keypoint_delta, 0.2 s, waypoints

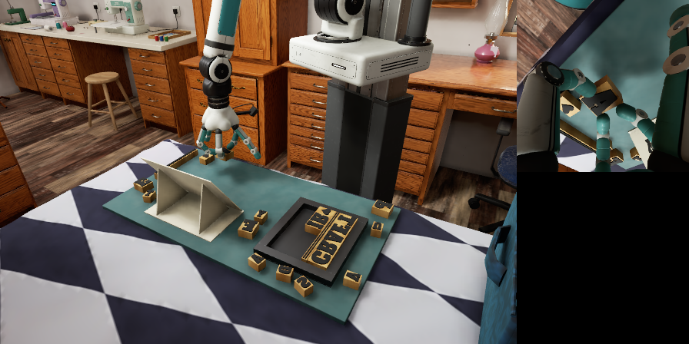R -121 498 940, 0 100 0, -62 0 -78, 36, tips 0 -27 133, 103 -34 137, 15 21 133, -15 21 133, -101 -33 138. Base. Camera 567, -2 52 86, 100 4 0

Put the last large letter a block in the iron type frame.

R530495453490500489509500511t500503498i497501503m500497499r501498499l501500501 B500500500
